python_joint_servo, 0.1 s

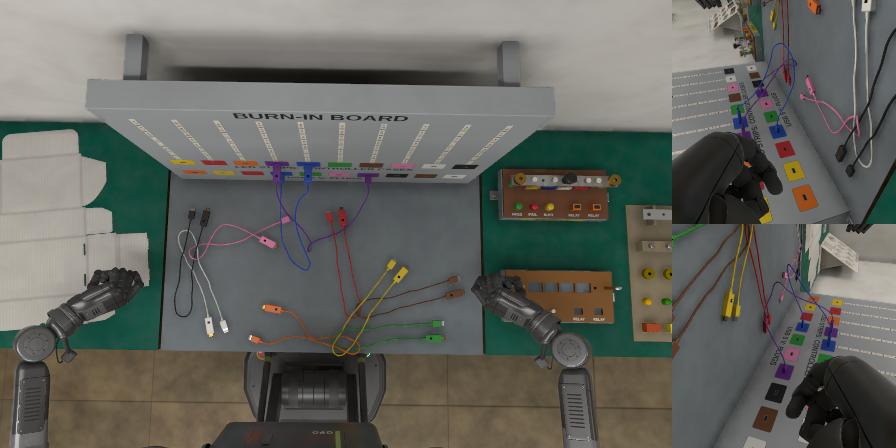R joints -46 58 34 109 122 -45 -138, 347 -425 162, 81 0 -59, 1 100 0, 16, tips 17 25 107, 17 69 108, 6 44 74, -10 40 66, -22 39 60. L joints -39 53 33 109 114 -51 -133, 351 414 164, 81 0 -58, 0 100 0, 16, tips 17 -25 106, 17 -69 108, 6 -43 74, -10 -40 66, -21 -39 60. Torso joints 383. Base. Camera 315 -59 1275, 13 -1 -99, 1 -100 1
right.servo_j([-0.807, 1.015, 0.595, 1.904, 2.125, -0.789, -2.406])
right.gripper.move(0.016)
right.move_thumb(0.017, 0.025, 0.107)
right.move_index(0.017, 0.069, 0.108)
right.move_middle(0.006, 0.044, 0.074)
right.move_ring(-0.010, 0.040, 0.066)
right.move_little(-0.022, 0.039, 0.060)
left.servo_j([-0.680, 0.930, 0.569, 1.906, 1.995, -0.882, -2.328])
left.gripper.move(0.016)
left.move_thumb(0.017, -0.025, 0.106)
left.move_index(0.017, -0.069, 0.108)
left.move_middle(0.006, -0.043, 0.074)
left.move_ring(-0.010, -0.040, 0.066)
left.move_little(-0.021, -0.039, 0.060)
torso.move(0.383)
base.move(0.000, 0.000, 0.000)

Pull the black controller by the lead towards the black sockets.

right.servo_j([-0.813, 0.995, 0.614, 1.896, 2.134, -0.813, -2.426])
right.move_index(0.016, 0.069, 0.108)
right.move_middle(0.006, 0.044, 0.075)
right.move_ring(-0.010, 0.040, 0.065)
right.move_little(-0.021, 0.039, 0.060)
left.servo_j([-0.707, 0.920, 0.591, 1.941, 1.982, -0.875, -2.315])
left.move_thumb(0.017, -0.024, 0.107)
base.move(0.009, 0.010, -0.002)
